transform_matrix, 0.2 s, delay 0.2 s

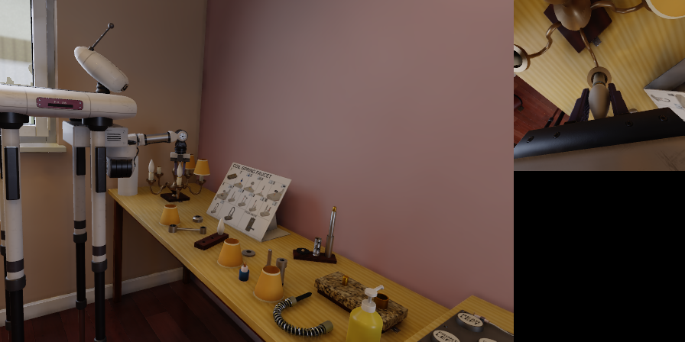R 688 309 206, 2 1 -100, 88 -47 1, 33. Base. Camera -237 -1476 637, 64 75 -19, 77 -63 9
matrix: 0.468 0.883 0.024 0.688 0.883 -0.469 0.015 0.309 0.025 0.015 -1.000 0.206; gripper: 0.033
base: 0.000 0.000 0.000

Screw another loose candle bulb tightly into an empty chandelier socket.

matrix: 0.969 0.247 0.022 0.687 0.247 -0.969 0.022 0.308 0.027 -0.016 -1.000 0.205; gripper: 0.030
